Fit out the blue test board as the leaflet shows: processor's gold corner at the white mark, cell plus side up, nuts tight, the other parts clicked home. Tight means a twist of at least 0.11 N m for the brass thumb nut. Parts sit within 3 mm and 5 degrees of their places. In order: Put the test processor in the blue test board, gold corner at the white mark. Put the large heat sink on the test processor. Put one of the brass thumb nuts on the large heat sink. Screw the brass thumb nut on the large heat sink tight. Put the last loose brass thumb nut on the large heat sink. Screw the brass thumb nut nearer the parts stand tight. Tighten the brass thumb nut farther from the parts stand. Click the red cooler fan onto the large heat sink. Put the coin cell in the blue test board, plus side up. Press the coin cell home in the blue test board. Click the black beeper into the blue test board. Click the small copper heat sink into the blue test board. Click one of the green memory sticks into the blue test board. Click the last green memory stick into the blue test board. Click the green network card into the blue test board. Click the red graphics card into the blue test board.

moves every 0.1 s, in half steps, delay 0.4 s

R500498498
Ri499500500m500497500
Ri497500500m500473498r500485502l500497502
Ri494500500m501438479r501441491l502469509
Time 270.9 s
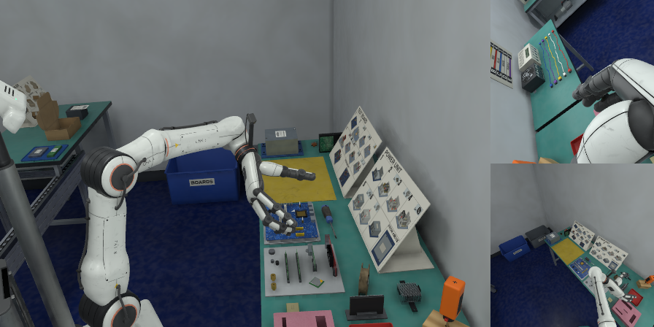C527 R523657500589537472458537417137t521485675i530648677m506649678r482650673l460647646e414611470

Ri493500499m502425446r502417458l509424494
Rm503448440r503433425l510416454
Rm502480460r501473440l505452435
Rr501495474l502489451
Rm500499492r501500497l500500484
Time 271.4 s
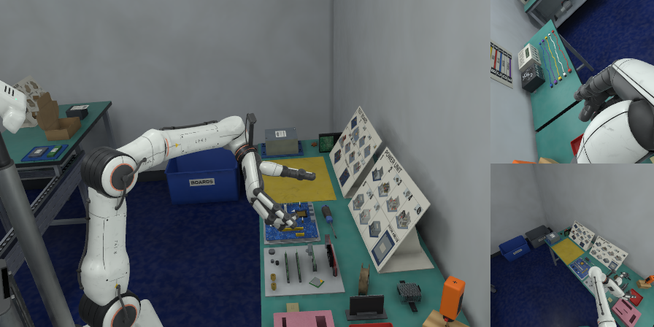C527 R523657500589537472458536417117t521484675i525648677m506597664r483604669l462623654e414611470

Rm500500494r501500497l501500497
Rr501500497l501500497 B501503498
Rr500500497 B503509493
Rr500500497 B506518486
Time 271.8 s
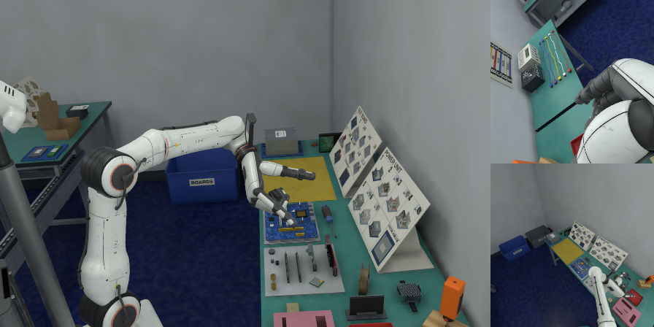C527 R523657500589537472458537417097t521484675i522643678m509562611r485556600l469555589e414611470

R498500500 B510527478
Rr500500498 B513536471
B516543466
B519550460
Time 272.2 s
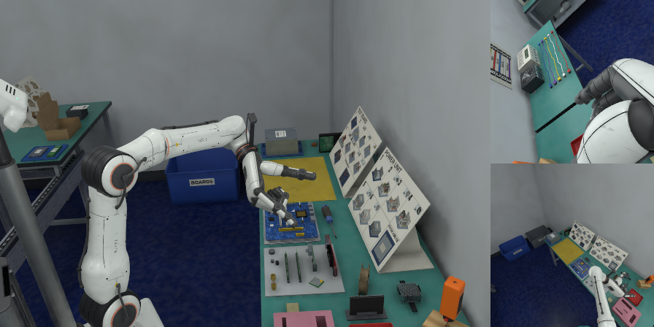C527 R523657500588537471457537417097t521484675i522643678m509562606r486557597l470555586e414611471

B521554456
B522558452
B524562449
B524563449
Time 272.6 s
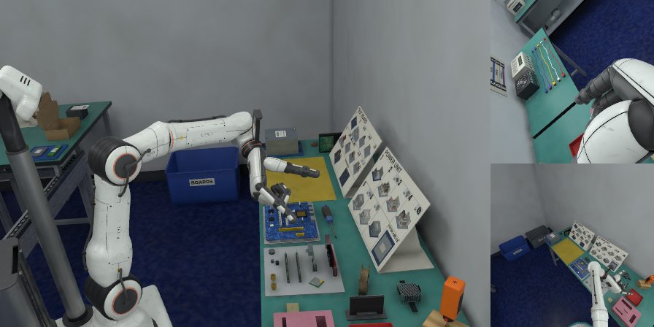C527 R525657505585537463450537422097t521484675i522643678m509562606r486557595l470555585e413610485

B524563448
B524563449
B523560451
B522557453
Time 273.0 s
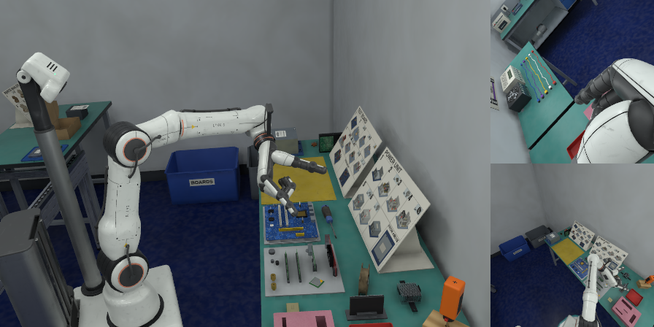C527 R529657512579537450439537430097t521484675i522643678m509562606r486557595l470555585e415610507

B520552458
B517545464
B515539468
B511531475
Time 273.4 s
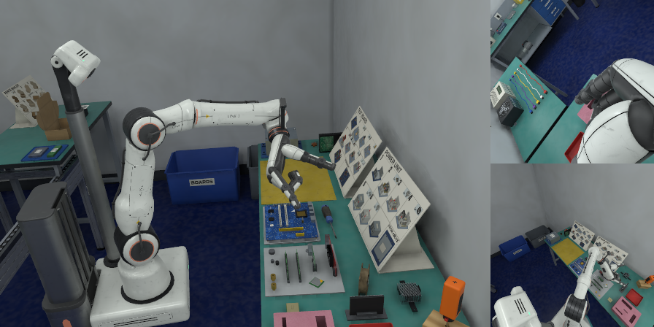C527 R534657518570537439429536440097t521484675i522643678m509562606r486557595l470555585e421610531

B508523481
B505514488
B502506495
hold
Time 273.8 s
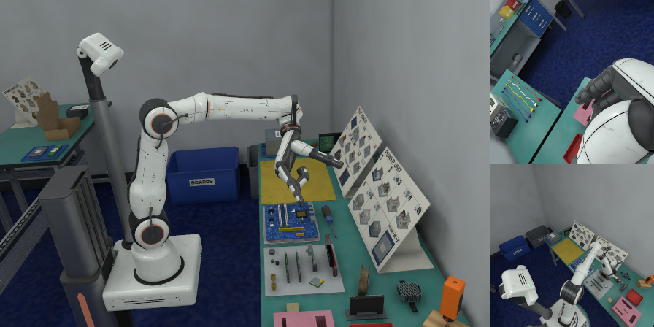C527 R538657522563537432423536448097t521484675i522643678m509562606r486557595l470555585e428611548

hold
hold
hold
R498504498
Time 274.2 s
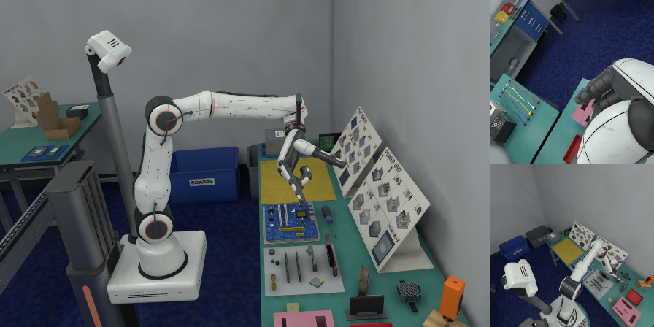C527 R539657522561537430421536451097t521484675i522643678m509562606r486557595l470555585e430610553

R497514497e500516500
R497530497e500534500
R498544498e500544500
R498552498e502544502
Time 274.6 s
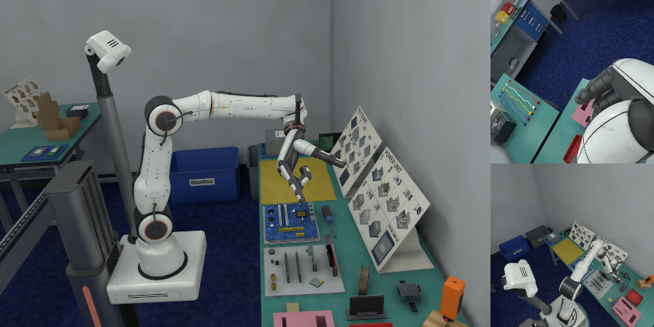C527 R539657523561537430421536450097t521484675i522643678m509562606r486557595l470555585e430611553

R498550498e502542500
R498542498e500542500
R498536498e500542500
R498538498e500542500
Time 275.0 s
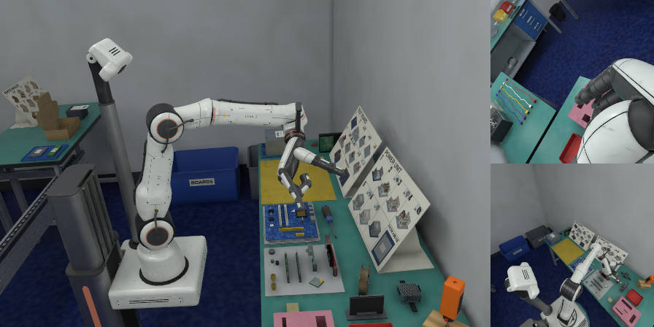C527 R539665522561537430421536450097t521484675i522643678m509562606r486557595l470555585e430616553

R500540498e500542500
R500536498e500542500
R498526498e498540498
R498512498e498524498
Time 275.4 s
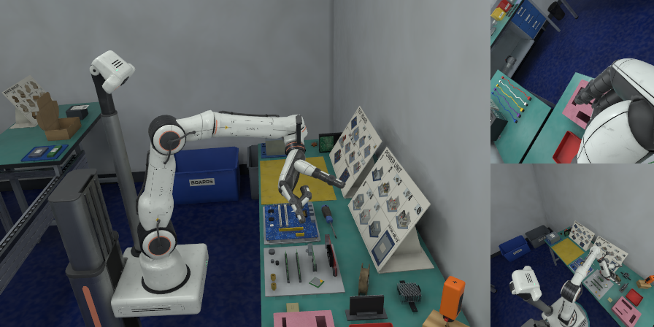C527 R539675522561537430421536450097t521484675i522643678m509562606r486557595l470555585e430626553

hold
hold
R498500498
hold
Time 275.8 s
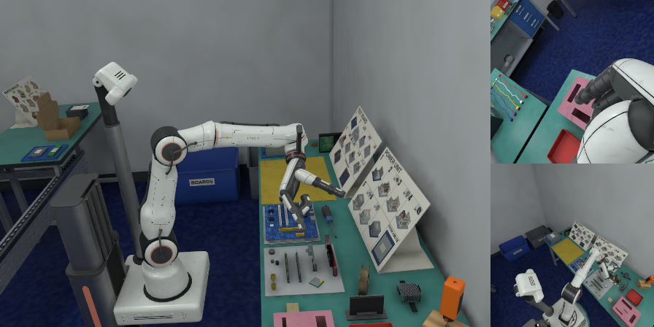C527 R539682522561537430421536450097t521484675i522643678m509562606r486557595l470555585e430635553

Rt500502501i499500500
R497502505506494507500t500507501i500494500
R495508513510488518500t500511501i500490500
R494520518517484533500t500513501i500489500
R496534519527480547500i500490500
R499548516532478554500i500489500
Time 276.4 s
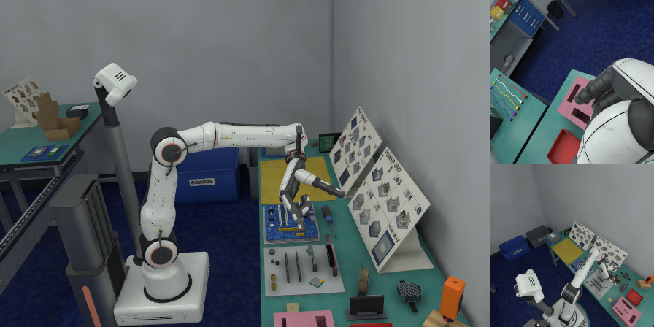C527 R539682522561537430421536450097t521485675i521643678m509562606r486557595l470555585e430636553

R503564514535476558500t500504498i500490499
R504586509537474559500t500509500i500490500
R504602507539474557500t500511500i500488494
R505614503538476553500t500512500i500488488
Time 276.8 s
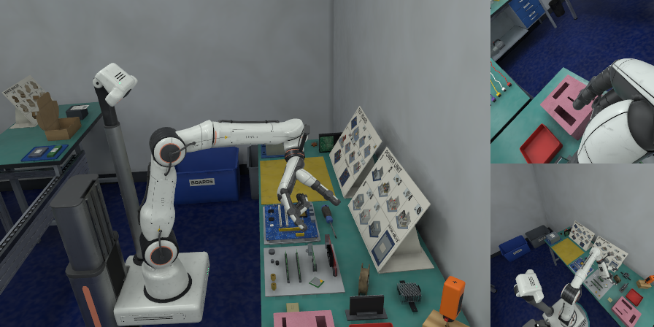C527 R538688527557560443420524445075t522500678i521629678m509562606r486557594l470555585e430636553

R506618501535480548500t500510500i502488481
R504618499529484539500t500509498i500496491
R502610498522488528500t500509492i501497492
R500582498513494514500t501511484i501498496
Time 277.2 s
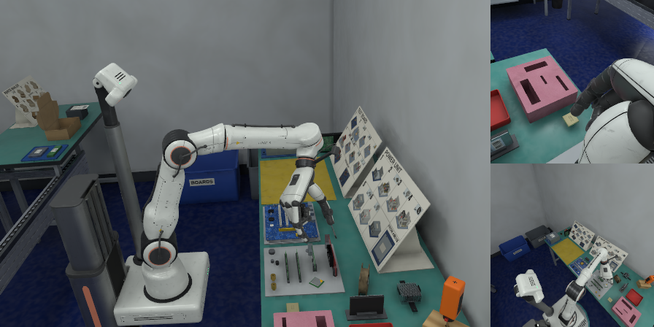C527 R538708532531592474425506434059t522508677i522613677m509562606r486557594l470555585e440639553

R500554498505498505500t501510480
R498526498t500504490
Rt500502495
Rt499500503i500497499m500500498r500501498l500501499
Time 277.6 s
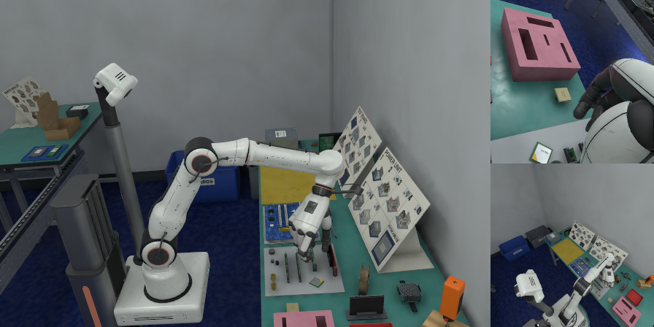C527 R537734533502600497432500426040t522522674i523603660m509562606r486557594l470555585e455646551

Rt500499501i499500500m500500499r500501499
Rt500501500i500499500
Rt501502496i500501500m500500501
Ri500501500l500500501
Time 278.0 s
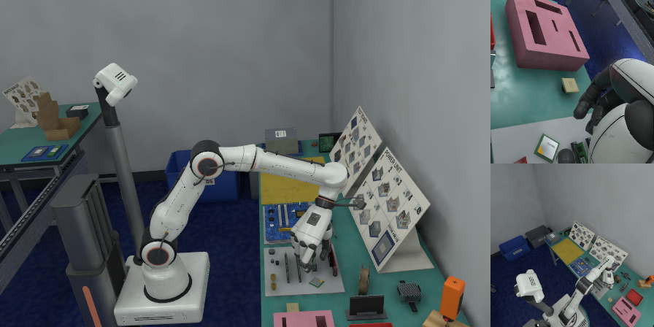C527 R537742533500600499433499426029t523531657i524600656m509562606r486557594l470555585e458648551

R498498498
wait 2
R498516498502498500500
R497534497
R497548497
R497550497
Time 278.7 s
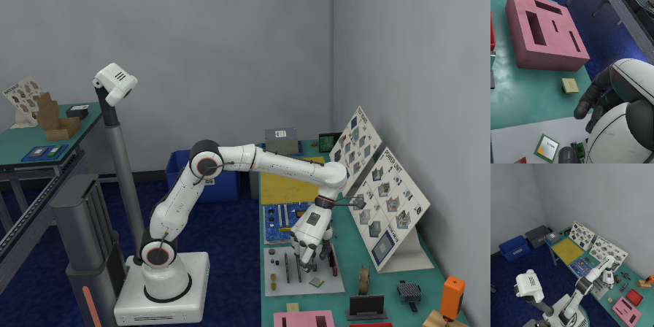C527 R537741533500600499433500426027t523533655i523600656m509562606r486557594l470556585e458648551

R495548497
R498542498
R498534500
R498524500
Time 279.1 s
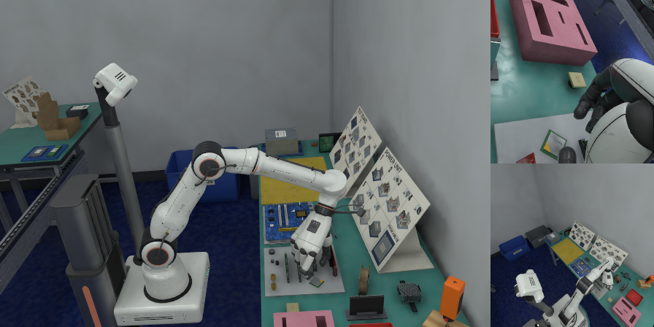C527 R537750533500600500434500425027t523533655i523600656m509562606r486557594l470556585e459649551

R498510498
hold
hold
hold
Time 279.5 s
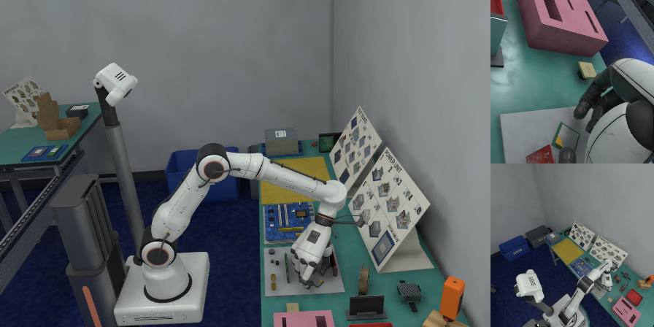C527 R537759533500600500434500425027t523533655i523600656m509562606r486557594l470556585e462651551

hold
R498500500
R498502500
R498504498
hold
R498502498
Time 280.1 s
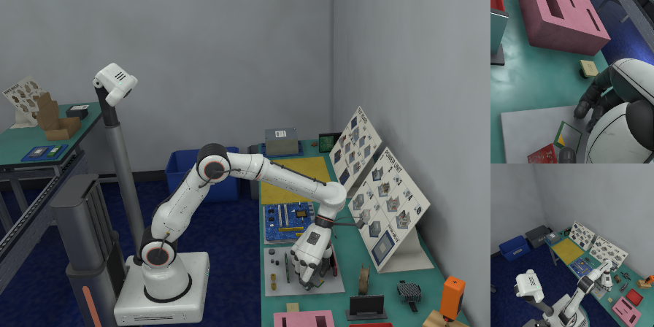C527 R537760533500600500434500425027t523533655i523600656m509562606r486557594l470556585e462651551

R498502500
R498502500
R498502500
R498502498
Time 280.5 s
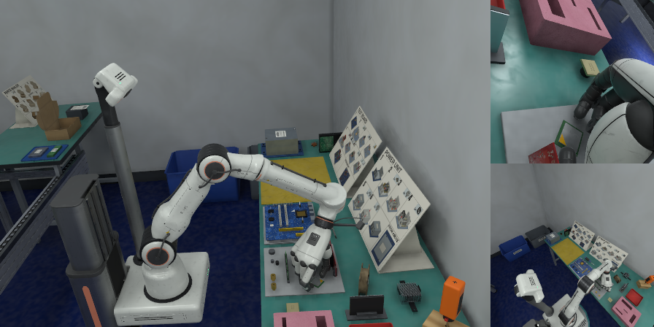C527 R537761533500600500434500425027t523533655i523600656m509562606r486557594l470556585e463652551

R498504498
R498498498
hold
hold
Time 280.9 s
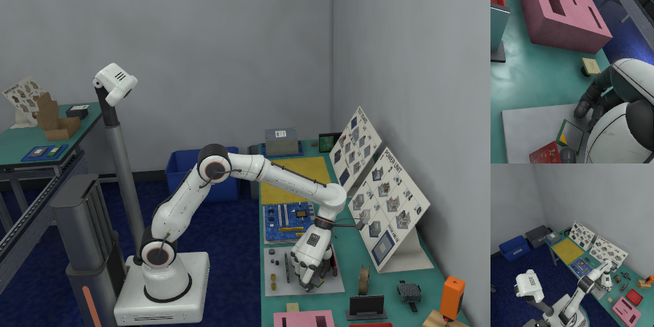C527 R537761533500600500434500425027t523533655i524600656m509562606r486557594l470556585e463652551

hold
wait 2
Rt501507500i500496500
hold
Ri501495500
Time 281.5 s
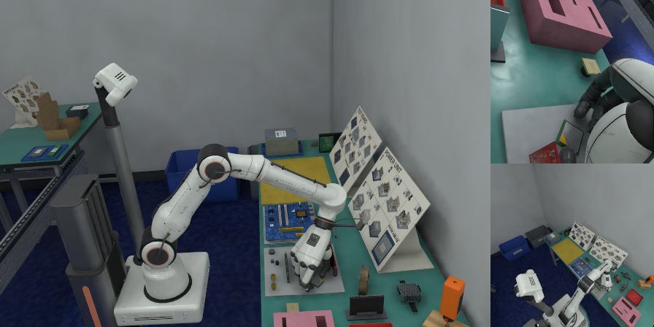C527 R537761533500600500434500425027t523533655i523600656m509562606r486557594l470556585e463652551

Ri500495500
Rt500501500i500495500
Rt500501500i500495500
Rt500502500i500495500
Rt500499499i500499499l500500499
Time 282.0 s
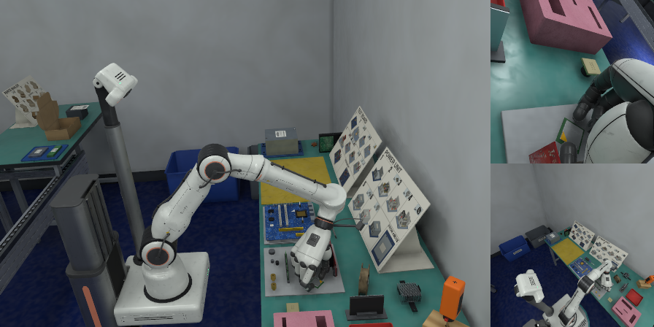C527 R537761533500600500434500425018t524539655i524596656m509562606r486557594l470556585e463652551

R500500500t500502498i500497498m500500496r500500497l501500497
Rm500499495r500500496l501501496
Rt501504499i501496499m500500495r500500496l501501496
R498500498m500500495r500500496l501501496
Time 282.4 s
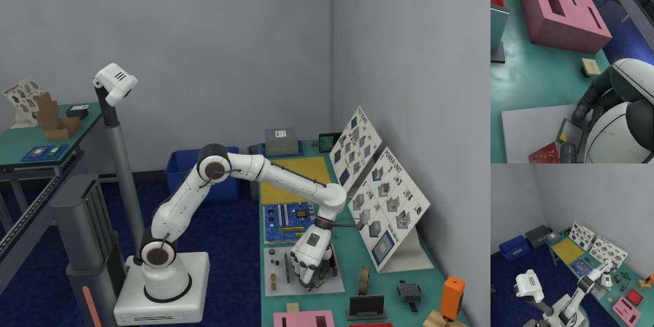C527 R537761533500600500434500425016t524540655i524592657m509562605r486557594l470556585e463652551

Rm500500496r500500496
Rm500500496r500501496l500501497
Ri500497499m500500496r499501496l500500497
Rm500501496l500501497
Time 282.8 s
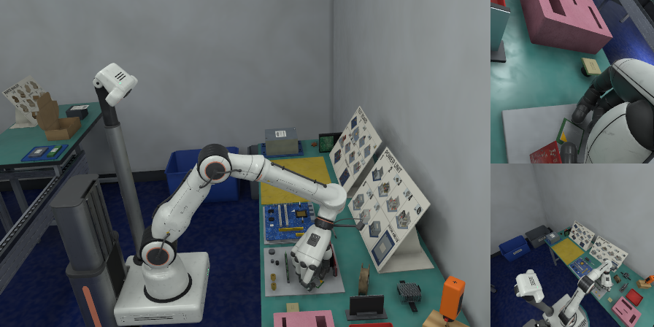C527 R537761533500600500434500425017t524539654i525592656m509562600r486557589l470557580e463652551

Rr499501497
hold
Rm500501499r500502498l500500499
R498496498
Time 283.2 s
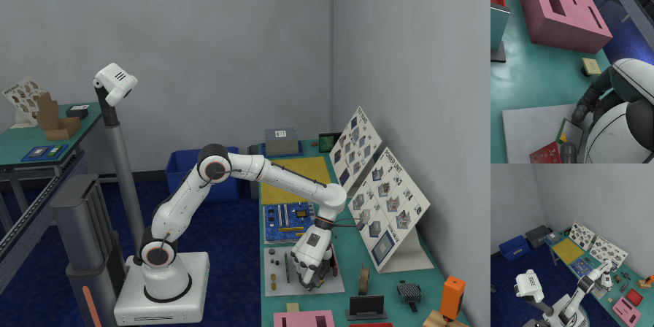C527 R537761533500600500434500425017t524539654i525592656m509562594r486558584l470558576e463652551

R498488498
R498478498
R498466500
R500456500
R500442500500498500500
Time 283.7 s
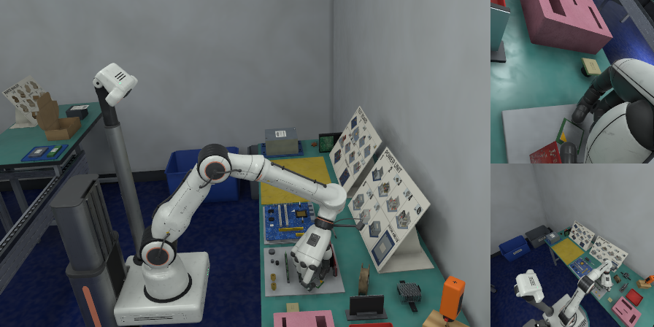C527 R537761533500600500434500425017t524539654i524592656m509563592r486560581l469559574e463652551

R497434505497490495500
R494428518490476482500
R490430539483464469500
R488436560478454464500
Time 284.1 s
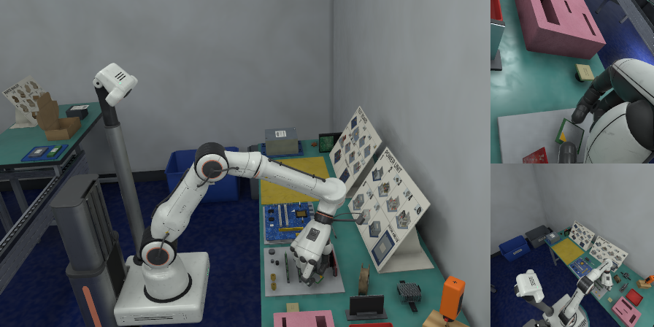C527 R537755533500600500434500425017t524539654i524592656m509563592r486560581l469558574e461650551

R488448576472450467500
R488458588469446470500
R491468598469444478500
R492476606470442492500
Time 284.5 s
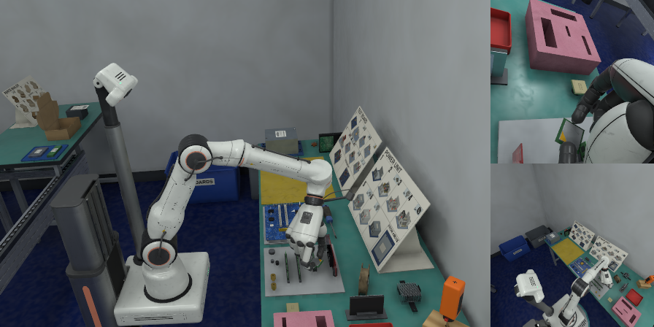C527 R537740537514599495448503415017t524539654i524592656m509563592r486560581l469558574e446641553

R496484611472442502500
R496490613473440506500
R496496615473440508500
R496504615473440508500
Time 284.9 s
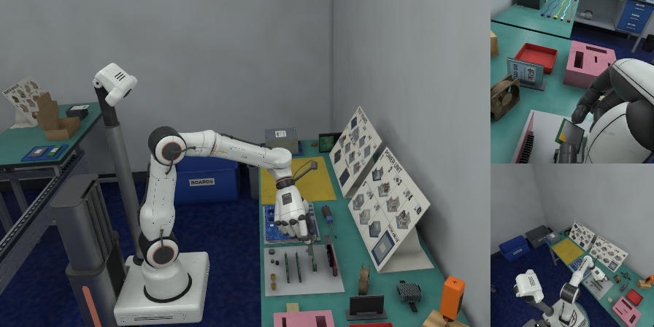C527 R536730555539591484486489402017t524539654i524592656m509563592r486560581l469558574e427635556

R497512619471438508500
R496518615472440510500
R497524609475440516500
R499528600483440524500
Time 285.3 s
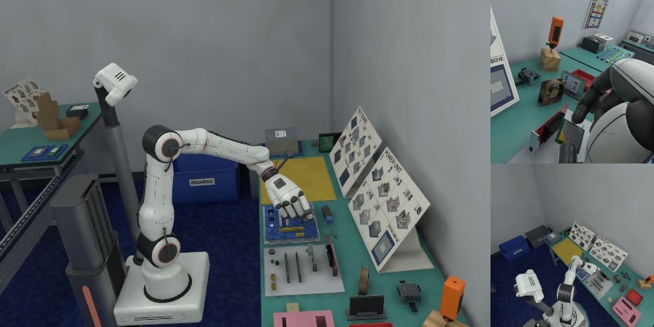C527 R536727580544588483530468410017t524539654i524592656m509563592r486560581l469558574e424635560

R503536591491442533500
R505544581498444539500
R506550564503448542500
R506556548508452539500
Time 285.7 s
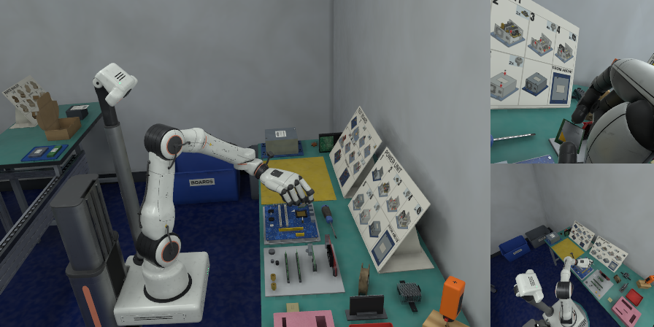C527 R535731606544588483568455443017t524539654i524592656m509563592r486560581l469558574e425636565

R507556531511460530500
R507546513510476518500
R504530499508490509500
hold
